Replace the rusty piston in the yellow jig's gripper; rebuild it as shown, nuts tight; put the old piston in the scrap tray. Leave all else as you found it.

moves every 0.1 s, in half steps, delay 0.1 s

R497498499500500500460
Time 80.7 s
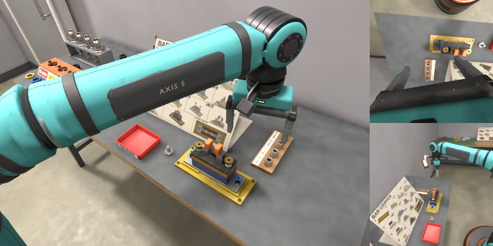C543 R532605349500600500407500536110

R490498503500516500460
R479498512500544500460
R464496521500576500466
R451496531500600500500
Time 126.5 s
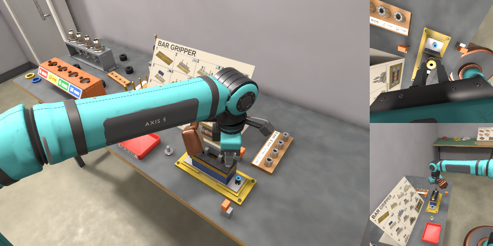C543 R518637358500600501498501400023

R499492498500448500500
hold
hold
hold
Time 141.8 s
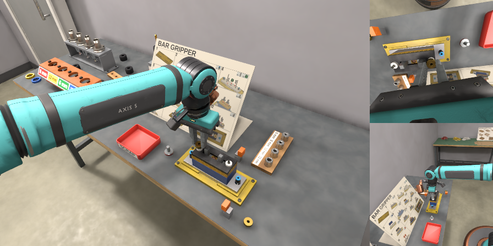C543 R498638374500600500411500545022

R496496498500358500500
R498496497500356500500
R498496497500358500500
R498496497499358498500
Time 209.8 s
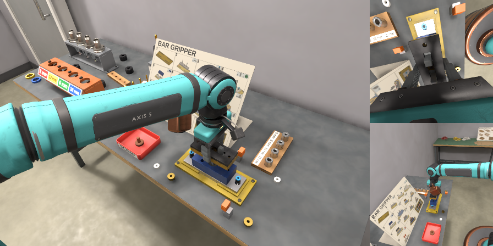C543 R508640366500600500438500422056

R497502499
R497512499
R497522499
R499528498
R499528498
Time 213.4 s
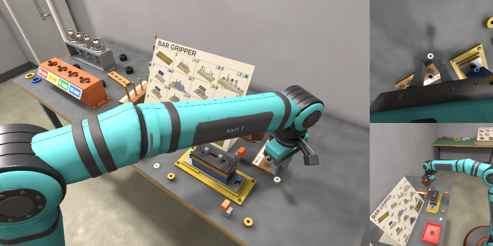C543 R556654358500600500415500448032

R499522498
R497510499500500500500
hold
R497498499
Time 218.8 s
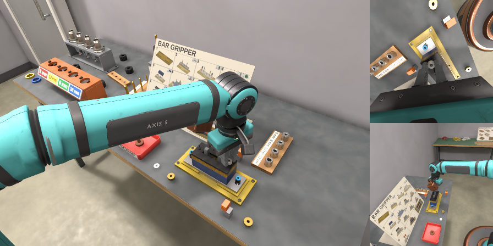C543 R518641358500600500414500448017

hold
hold
R499498498
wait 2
R497498499500500500515
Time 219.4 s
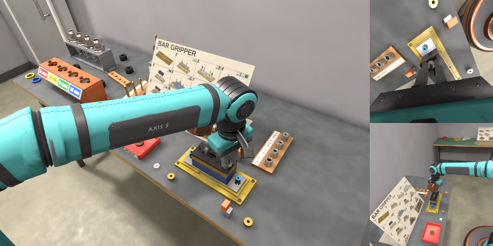C543 R519643358500600500415500448017

hold
hold
hold
hold
hold
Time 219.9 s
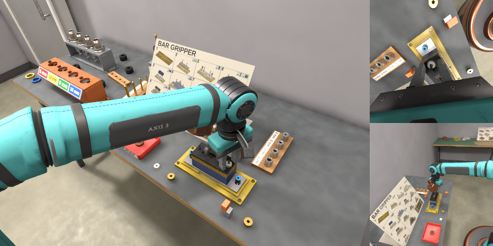C543 R518643358500600500415500448032

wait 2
R499482498
R497468499
R489454502
R475454505
R445466514
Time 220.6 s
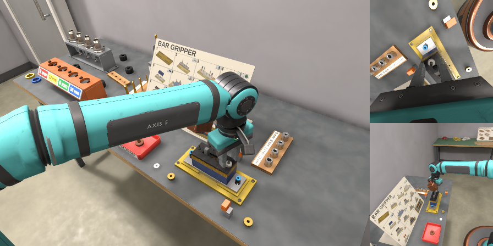C543 R518639358500600500415500448032

R415480525
R389492533
R377496536
R373498536
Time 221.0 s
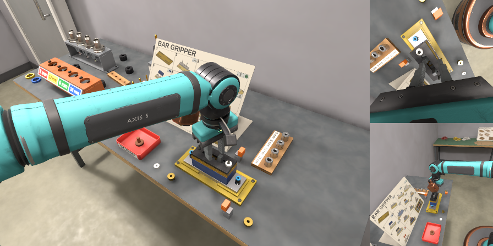C543 R507635362500600500414500448032

R371498537
R371504537
R374512538
R379532535
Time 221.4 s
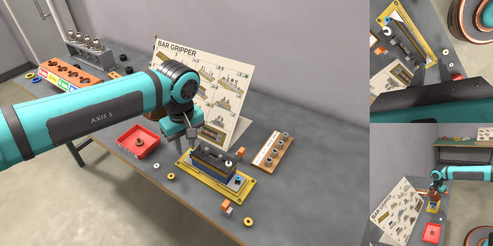C543 R486635368500600500415500448032

R388552532
R409576526
R432590519
R456592512
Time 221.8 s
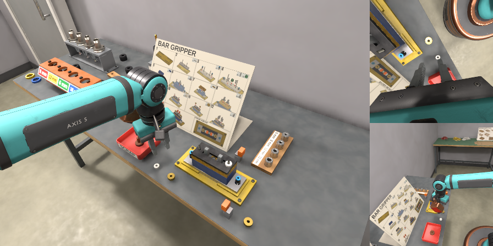C543 R467643374500600500414500448032

R475582505
R488560503
R496540500
R497520499
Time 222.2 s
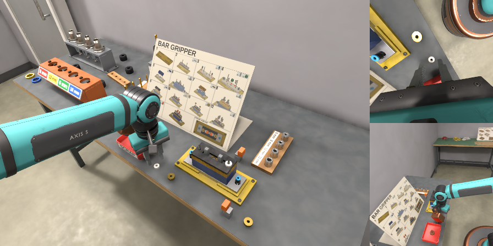C543 R461658376500600500414500448032

hold
hold
hold
hold
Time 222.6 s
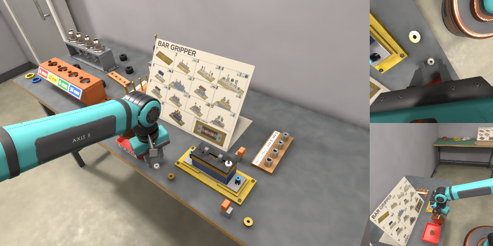C543 R461660376500600500415500448032

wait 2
R500510500
R500520500
R500526500
R500524500
hold
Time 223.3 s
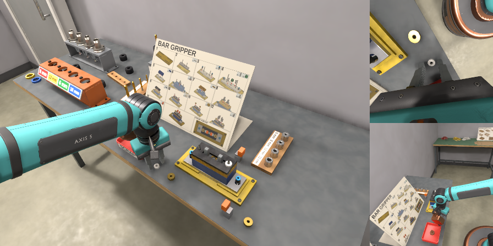C543 R461663376500600500415500448032

R497506499
hold
R499498498499500498468
hold
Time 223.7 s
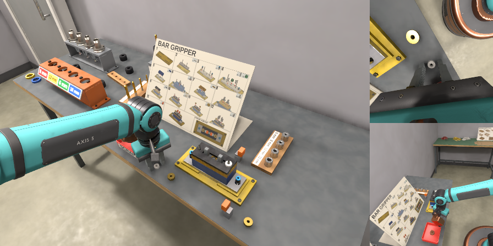C543 R461665376500600500415500448032

hold
hold
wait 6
R499484498
R502462499
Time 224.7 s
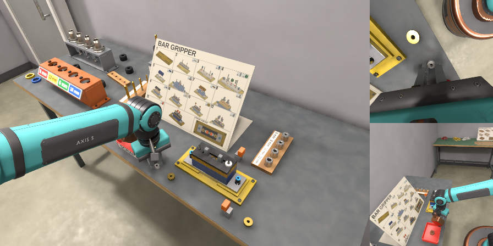C543 R461665376500600500415500448017

R506428499
R515400498
R533382497
R551378495
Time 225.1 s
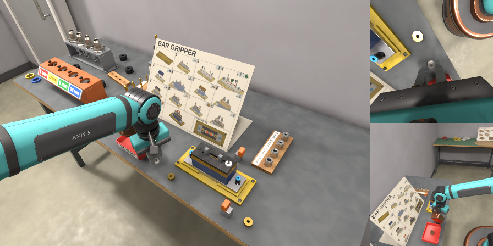C543 R462656376500600500415500448017

R576392494500500500500
R596410494
R614434493
R621456493
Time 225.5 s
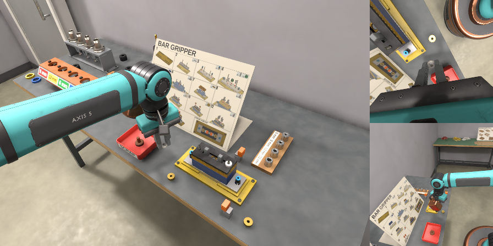C543 R473637375500600500415500448017

R613474494
R595488492
R569494494
R544498495
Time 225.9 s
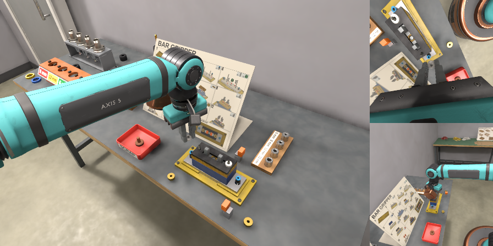C543 R492631375500600500415500448017

R522498498
hold
hold
R499498498
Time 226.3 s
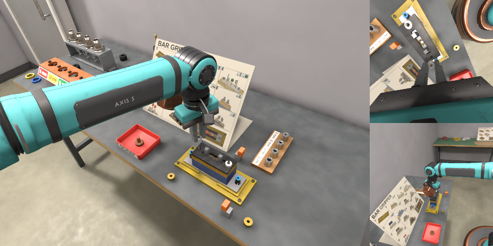C543 R498631374500600500415500448017

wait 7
R496496500
hold
hold
hold
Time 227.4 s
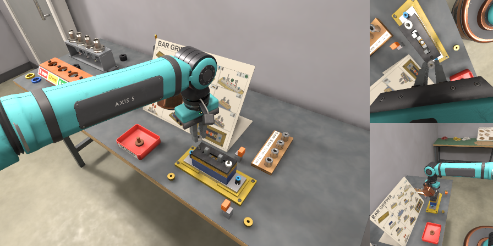C543 R498631374500600500415500448017

hold
R497508499
R497520499
R497530499
R497532499
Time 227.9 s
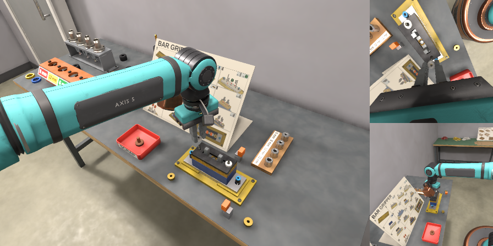C543 R498633374500600500415500448017

R497526499
R497522499
R496522498
R497524499
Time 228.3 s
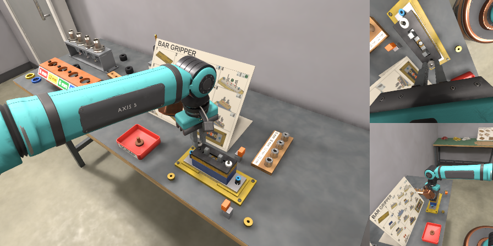C543 R498638374500600500415500448017

R499524498
R499520498
hold
R497504499
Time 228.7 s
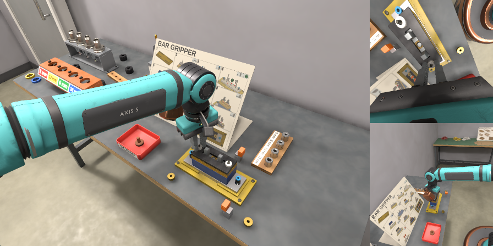C543 R498642374500600500415500448017

hold
hold
R497498499500500500515
hold
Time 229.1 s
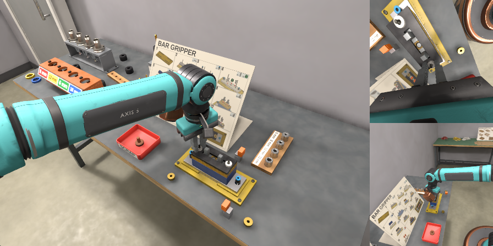C543 R498643374500600500415500448019

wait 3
R499498498
hold
hold
R497482499
R496468498
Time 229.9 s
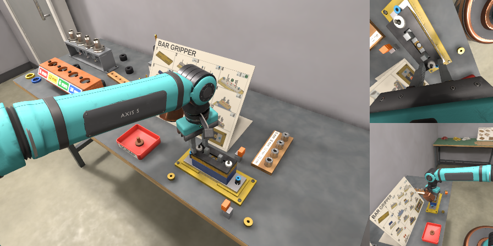C543 R498643374500600500415500448032

R487456494500496500500
R474454488500488500504
R450468479500476500500
R429488468500466500500
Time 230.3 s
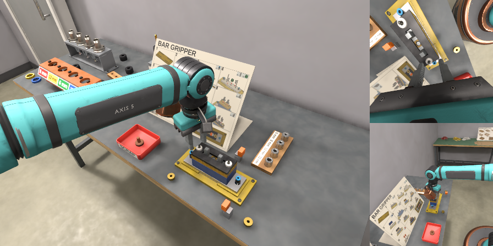C543 R496637373500600500417500445036

R413516459500458500500
R409538456500456500500
R417566463500460500500
R433584470500468500500
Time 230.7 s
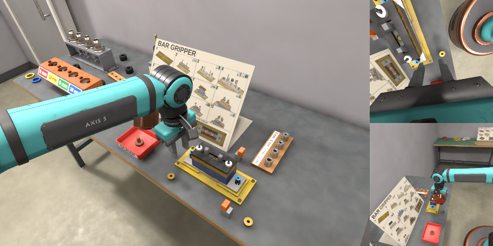C543 R482640367501600500432500427036

R454590478501478502500
R471580487501486502500
R486560492
R493542497
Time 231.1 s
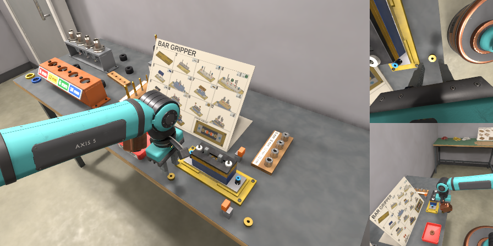C543 R475654364500600500442500419036

hold
hold
hold
hold
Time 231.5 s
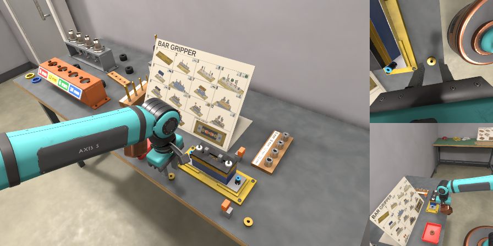C543 R474658364500600500442500418036

R499498498
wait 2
R497510499
R497520499
R497524499
R499520498
R499512498
